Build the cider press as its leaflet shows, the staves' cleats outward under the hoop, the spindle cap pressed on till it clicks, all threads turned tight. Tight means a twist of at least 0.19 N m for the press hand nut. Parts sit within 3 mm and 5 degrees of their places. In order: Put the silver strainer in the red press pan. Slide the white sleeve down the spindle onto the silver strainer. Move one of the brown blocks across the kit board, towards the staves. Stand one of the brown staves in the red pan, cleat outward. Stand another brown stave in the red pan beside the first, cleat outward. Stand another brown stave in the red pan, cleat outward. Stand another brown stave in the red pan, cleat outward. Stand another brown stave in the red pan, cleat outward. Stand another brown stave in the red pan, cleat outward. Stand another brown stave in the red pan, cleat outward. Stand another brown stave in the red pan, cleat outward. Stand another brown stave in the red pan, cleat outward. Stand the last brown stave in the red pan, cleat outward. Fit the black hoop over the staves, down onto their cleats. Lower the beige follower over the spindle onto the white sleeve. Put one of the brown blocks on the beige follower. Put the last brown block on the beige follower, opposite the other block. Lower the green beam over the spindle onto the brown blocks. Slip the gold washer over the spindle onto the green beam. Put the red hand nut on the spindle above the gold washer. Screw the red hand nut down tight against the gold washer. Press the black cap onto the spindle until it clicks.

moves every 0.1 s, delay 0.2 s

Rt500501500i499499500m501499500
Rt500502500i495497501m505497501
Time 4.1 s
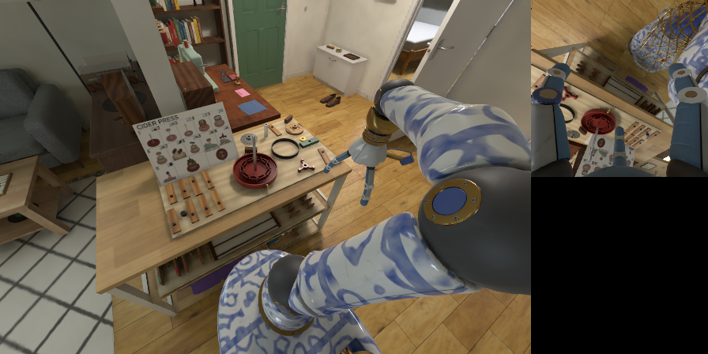C549 R567612348499600499417499445142t500418647i571541647m429541647e548535271

Rt500508502i482489505m518489505
Rt500509502i482490505m518489505
Rt500509502i481489504m519489504
Rt500507501i481489502m514492501
Rt500507501i481489501m510495500
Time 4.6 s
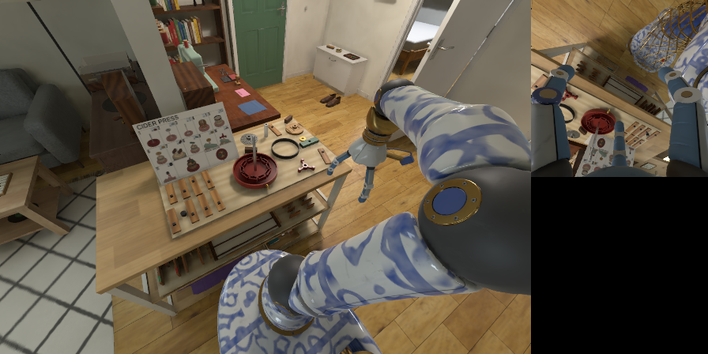C549 R567612348499600499417499445121t500425648i557533651m443532651e548535271

Rt500507500i482490499m507496499
Rt500507499i482490497m506497498
Rt500509499i482490496m506497498
Rt500511499i483490495m506497498
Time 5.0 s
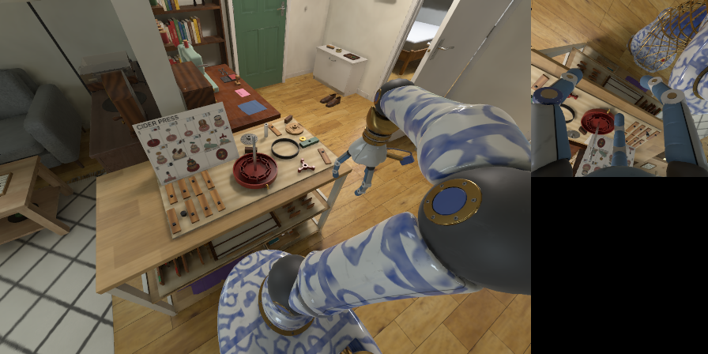C549 R567612348499600499417499445083t500436649i532519652m458524651e548535271

Rt500511498i483490493m506497497
Ri484491492m505497497
Ri484491491m504498498
R500497500i485491490m502499499
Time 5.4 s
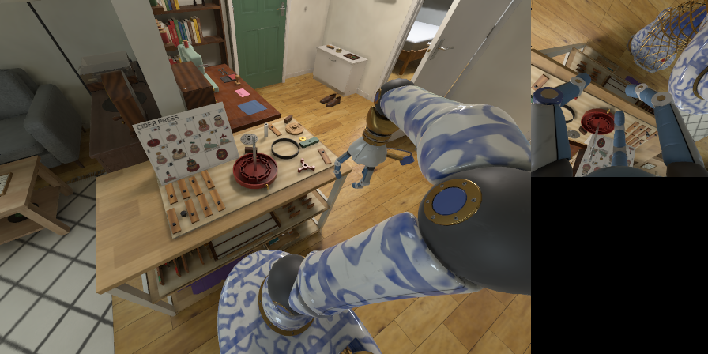C549 R567612348499600499417499445056t500448648i514508647m465520649e548535271

R500490500i486492489e500491500
R500482500i487492488e500482500
R500476500i488493487e500477500
R500473500i492495489e499478500
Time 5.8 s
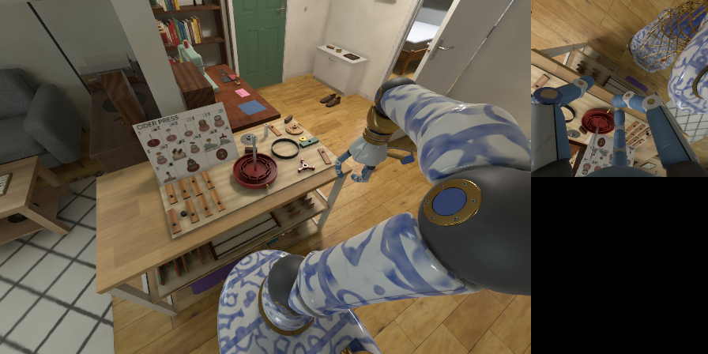C549 R567611348499600499417499445045t500451647i495497635m469518647e548535271

R500476500i495497491e500479500
R500479500i497499493e500479500
R500484500i498499493e501479500
R500490500i499499493e501483501
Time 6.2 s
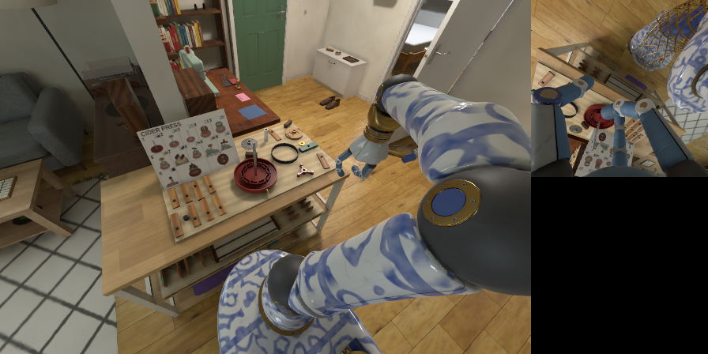C549 R567610348499600499417499445054t500451647i483490620m469518647e548534271

Rt500501499i499499493
Rt500504498i499500493
Rt500503498i499500493
Rt500503499i500500494
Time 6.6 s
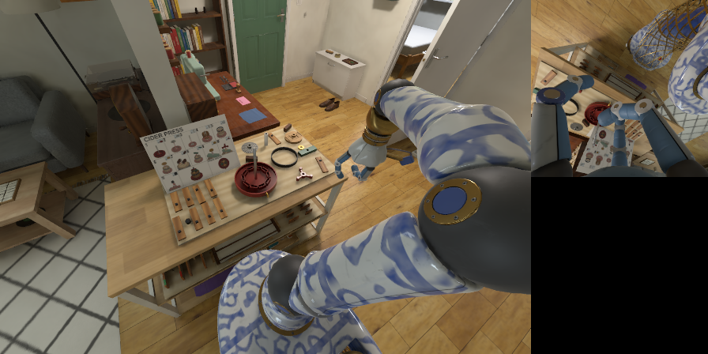C549 R567612348499600499417499445055t500451647i482489613m469518647e548535271

Rt500502499i500500494
Rt500502498i501500494 B502497499
Rt500502498i501500494 B506490498
Rt500502498i501500494 B512480497
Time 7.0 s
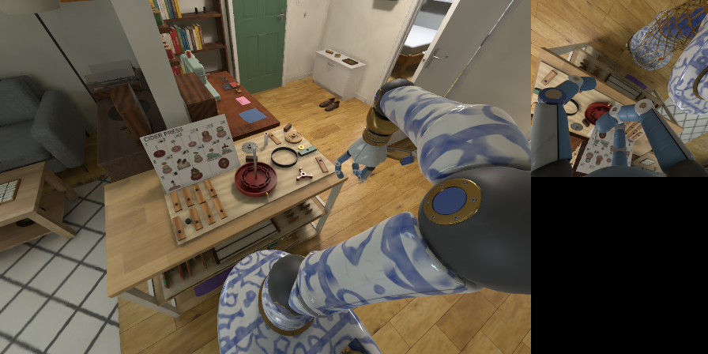C549 R567612348499600499417499445053t500455645i481489604m469518647e548535271

Rt500503498i501501495 B519471496
Rt500504498 B524462494
Rt500504498 B527455492
Rt500503498 B531449491
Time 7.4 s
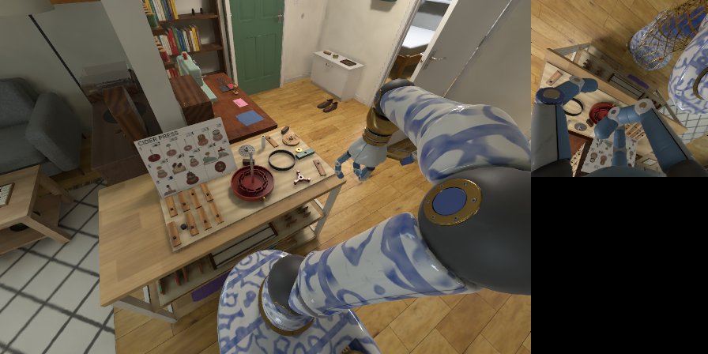C548 R567612348499600499417499445049t500459642i482490596m469518647e549535274

Rt500502499 B534446491
R499500501 B536443491
B536441491
B536441490
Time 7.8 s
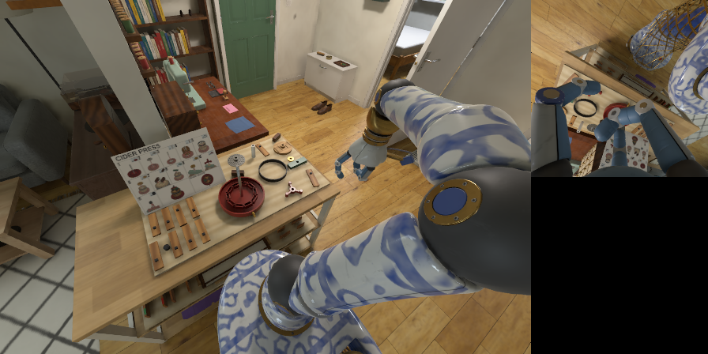C549 R567612348499600499417499445047t500463640i482490595m469518647e548535271

B534445491
B532450492
B528455493
B523462493
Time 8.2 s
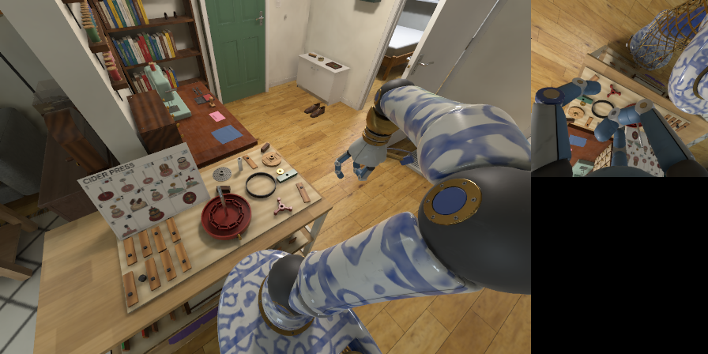C549 R567612348499600499417499445046t500463640i482490595m469518647e547535271

B518470495
B513479497
B507489498
hold
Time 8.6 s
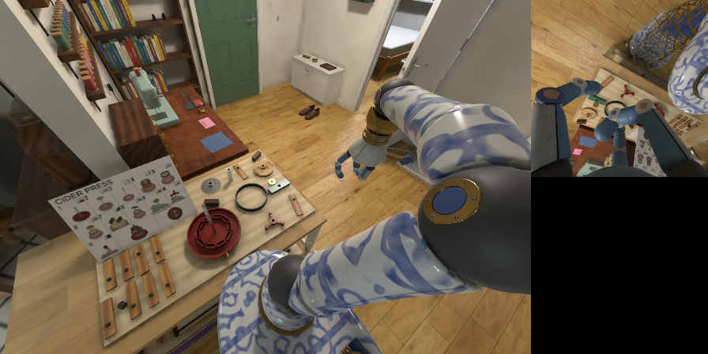C549 R567612348499600499417499445046t500463640i482490595m469518647e547535271

hold
hold
hold
hold
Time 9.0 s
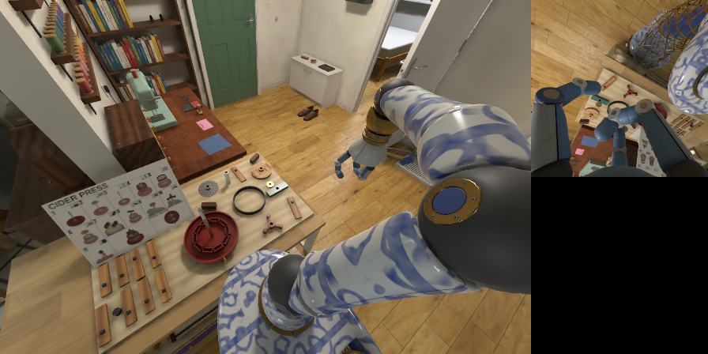C548 R567612348499600499417499445046t500463640i482490595m469518647e548535272

hold
R500500500
hold
hold
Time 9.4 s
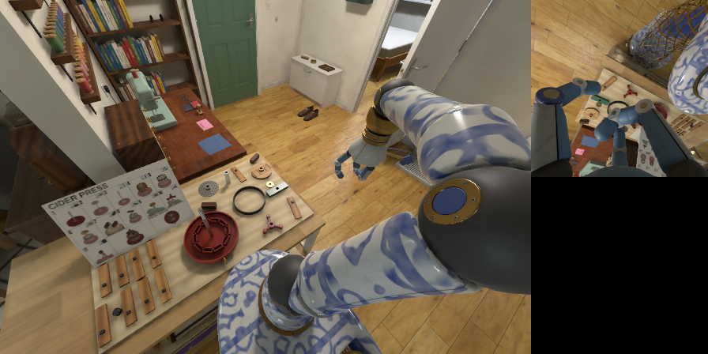C549 R567612348499600499417499445046t500463640i482490595m469518647e548535271

R491505503501501500500t500501499
R481511508502502500500
R469518513504504499500
R459523518505505499500
R453527520506505500500
